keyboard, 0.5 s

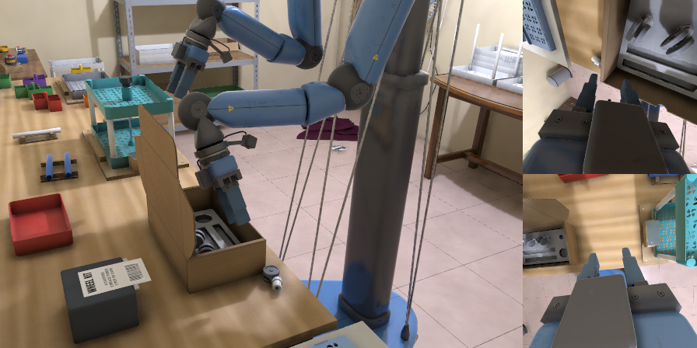R -210 344 1244, -39 89 -23, -50 0 87, 43. L -37 494 865, 37 89 -28, -35 41 84, 43. Base. Camera 617, 1 42 91, 100 -2 0

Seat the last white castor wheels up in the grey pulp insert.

L> d32 r7 s24 i5 q36 j11
